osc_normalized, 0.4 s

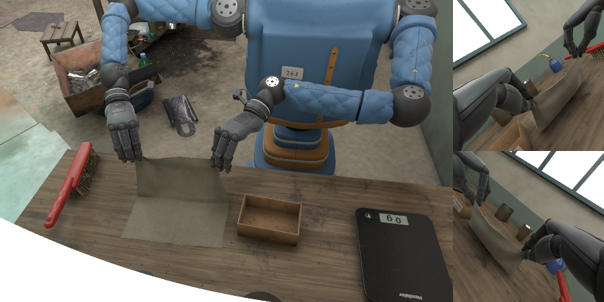R 540 -415 913, 48 23 -85, 77 36 53, 0, tips 16 42 124, 24 52 125, 6 49 125, -13 48 121. L 539 -210 913, 51 -28 -82, -72 39 -58, 0, tips 16 -39 124, 24 -51 125, 6 -49 125, -13 -48 121. Camera 1049 -84 1478, -69 -14 -71, -17 99 -4

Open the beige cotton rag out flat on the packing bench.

[-0.171, -0.010, -0.199, 0.020, -0.045, -0.008, 1.00, 0.000, 0.000, 0.000, 0.000, 0.000, 0.000, 0.000, 0.000, 0.000, 0.000, 0.000, 0.000, -0.173, 0.001, -0.199, -0.007, 0.000, 0.059, 0.99, 0.000, 0.000, 0.000, 0.000, 0.000, 0.000, 0.000, 0.000, 0.000, 0.000, 0.000, 0.000]
